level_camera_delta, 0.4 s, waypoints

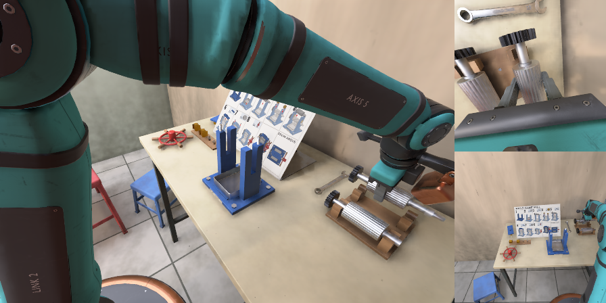R 396 371 387, 28 94 20, 78 -35 53, 45. Camera 448, -1 54 84, 100 1 0

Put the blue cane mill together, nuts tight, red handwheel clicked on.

R499485499500498499490
